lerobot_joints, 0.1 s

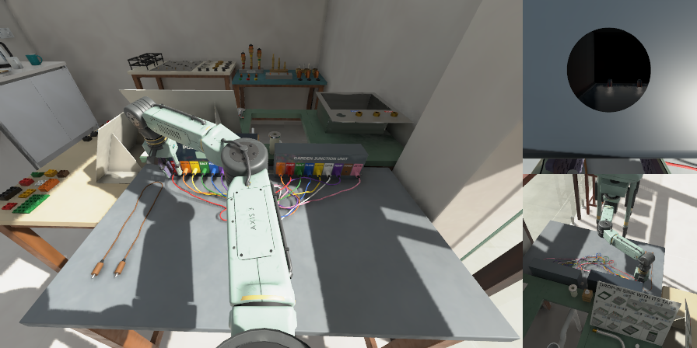R joints -1 101 -90 61 90 -90 62, 820 343 54, 18 -1 -98, 0 -100 1, 27. Torso joints 595. Base. Camera 241 2 515, 77 2 -63, 2 -100 0
{"j1.pos": -1.2, "j2.pos": 100.6, "j3.pos": -90.3, "j4.pos": 60.8, "j5.pos": 90.0, "j6.pos": -90.4, "j7.pos": 62.1, "grip.pos": 22, "t1.pos": 595.0, "forward.pos": 0.0, "left.pos": 0.0, "turn_left.pos": 0.0}

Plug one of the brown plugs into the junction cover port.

{"j1.pos": -1.0, "j2.pos": 101.0, "j3.pos": -90.0, "j4.pos": 61.3, "j5.pos": 90.1, "j6.pos": -90.7, "j7.pos": 62.4, "grip.pos": 22, "t1.pos": 595.0, "forward.pos": -0.1, "left.pos": 0.0, "turn_left.pos": 0.0}
